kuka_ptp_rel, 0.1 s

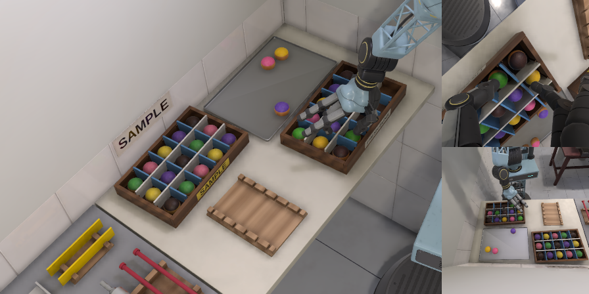R joints -4 8 -25 143 43 28 -97, 474 -76 77, 24 19 -95, 75 58 31, 63, tips 0 -44 176, 30 125 157, 0 42 178, -30 125 157. Torso joints 438. Base. Camera 39 1065 1508, 39 -51 -77, -87 -48 -13

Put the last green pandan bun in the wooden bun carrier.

PTP_REL {A1 -0.36, A2 -0.72, A3 -0.42, A4 -0.59, A5 -1.99, A6 0.82, A7 2.02}
GRIP(64.0)
